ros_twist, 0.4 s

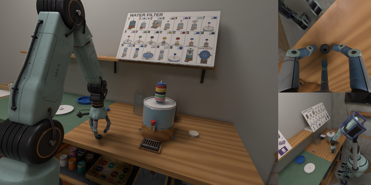R 314 35 40, -1 0 -100, 95 31 -1, 50, tips 0 -33 147, 29 16 147, -29 16 146. Base. Camera -274 -387 484, 90 32 -29, 34 -94 5

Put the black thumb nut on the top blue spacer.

twist: {linear: {x: 0.004, y: 0.001, z: -0.054}, angular: {x: 0.00, y: 0.00, z: 0.00}}
gripper: {position: 0.040}
thumb: {thumb_x: 0.000, thumb_y: 0.002, thumb_z: 0.000}
index: {index_x: -0.001, index_y: 0.000, index_z: 0.000}
middle: {middle_x: -0.002, middle_y: 0.001, middle_z: 0.002}
cmd_vel: {linear: {x: 0.000, y: 0.000}, angular: {z: 0.000}}
